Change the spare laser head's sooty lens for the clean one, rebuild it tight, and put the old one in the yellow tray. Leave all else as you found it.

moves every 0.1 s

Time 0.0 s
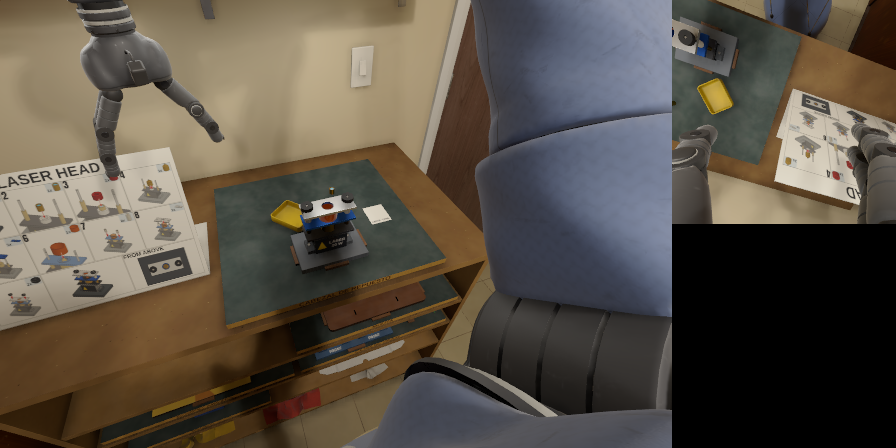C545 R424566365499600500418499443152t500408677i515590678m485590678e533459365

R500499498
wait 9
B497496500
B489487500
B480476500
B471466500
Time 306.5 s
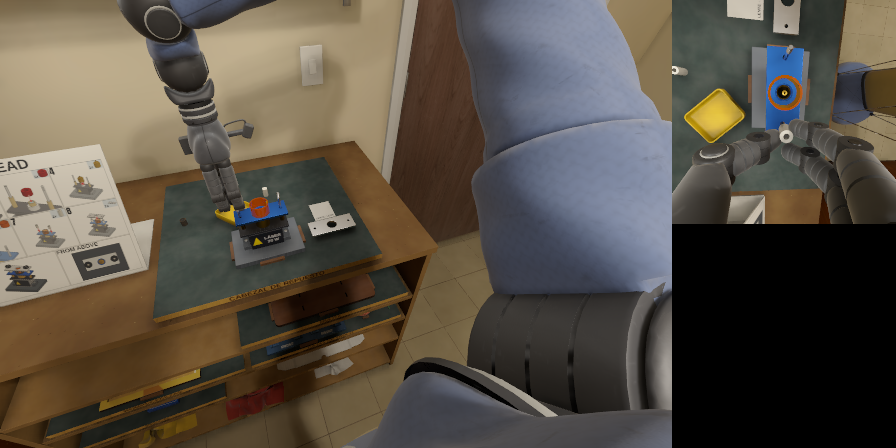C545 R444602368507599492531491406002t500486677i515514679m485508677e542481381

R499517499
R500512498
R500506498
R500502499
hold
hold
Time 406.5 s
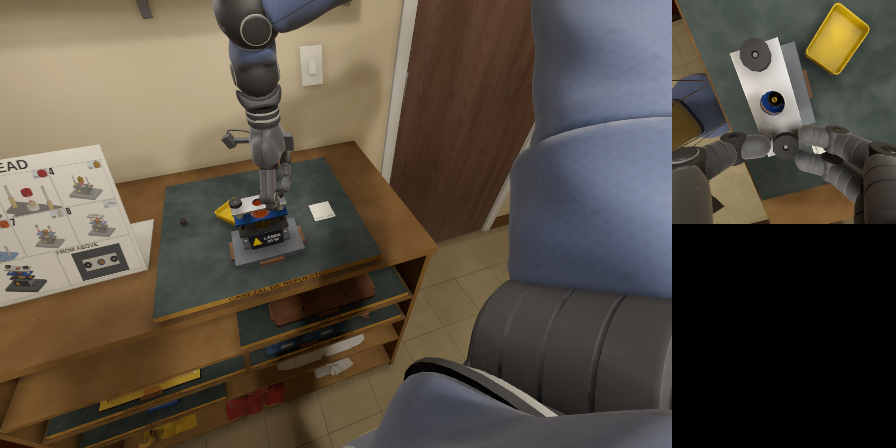C545 R468604375499600500494500600027t500475659i515524660m485524660e568473374

R500498499500486500500
hold
hold
Rt500502500i500498500m500499501e502508505
R500499499500501500500t500506500i500495500m500496501e503512507
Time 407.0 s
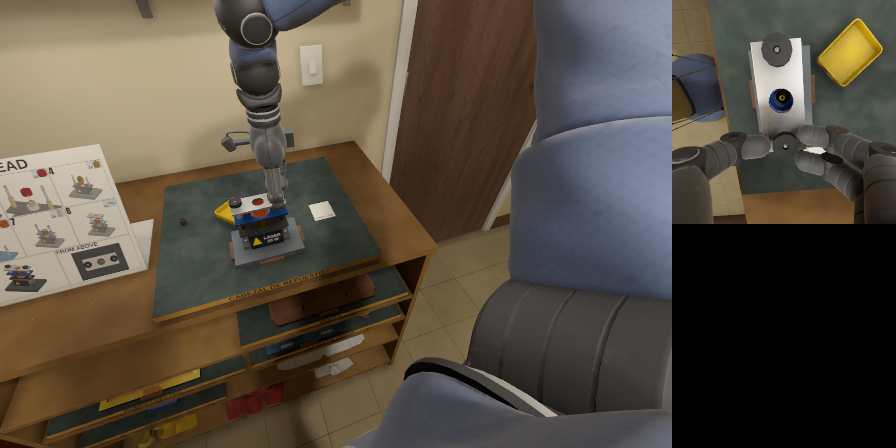C545 R468604375499600500482500598026t500475659i515524660m485524660e568472374

R500499499500502500500i500495500m500495500e502509505
R500499498500505500500t500499500i500495500m500495500e501505503
R499499498501521500500i500495500m500495500
R499499499501539500500t500499499i500499500m500499500
R499499499500547500500t500503498i500499498m500498498e503509505
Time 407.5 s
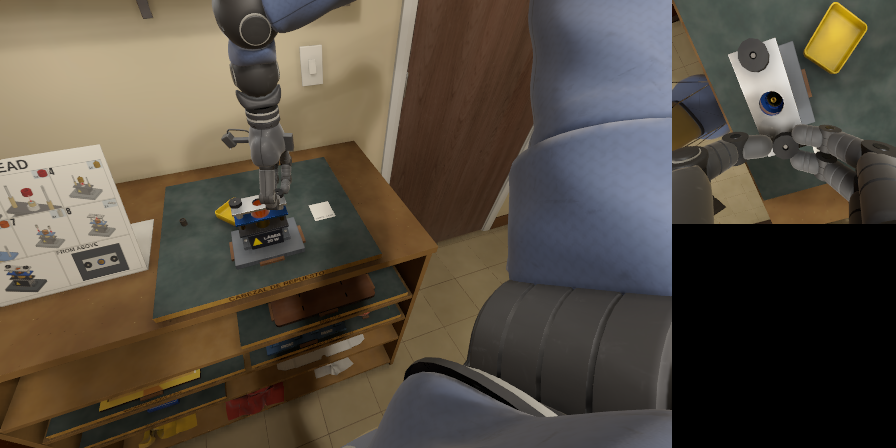C545 R468604375499600501514499599019t500476659i515517660m485518661e569475376

R500499498500547500500t500506497i500498498m500497497
R500498498500548500500t500507497i500496498m500496498e503508504
R500498498500548500500
R500498499500548500500t500506498i500495498m500495498e503508504
R500498499500548500500
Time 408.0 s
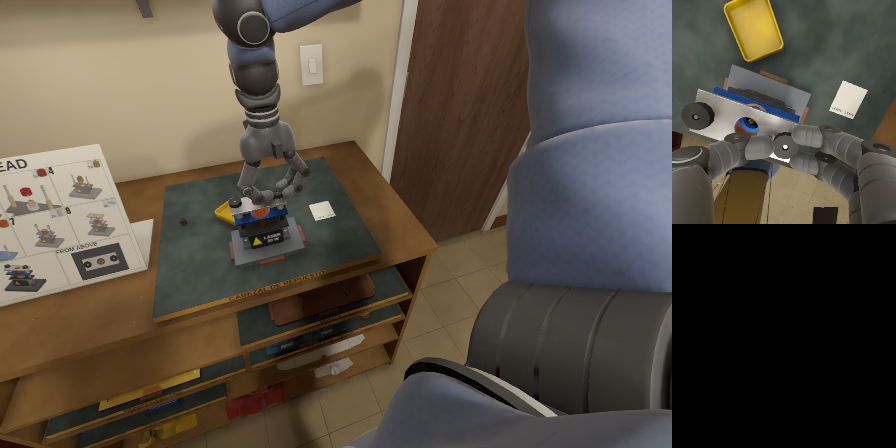C545 R468604375500600500586500551016t500479658i515517659m485517659e570478378

R500498498501548500500i500495498e503508505
R500498499501548500500
R500498498500548500500t500506497e504507504
R500498498500548501500
R500498498500547500500e503506503
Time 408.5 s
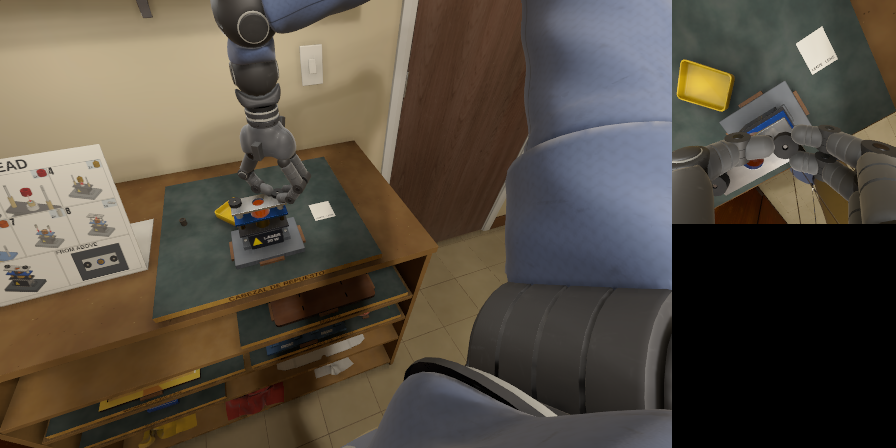C545 R468604375499600500593501464016t500479658i515517660m485517659e571482380

R501498498500548500500
R500498498500549500500e504508504
R500498498500548500500
R500498498500548500500e502507503
R500498498500548500500
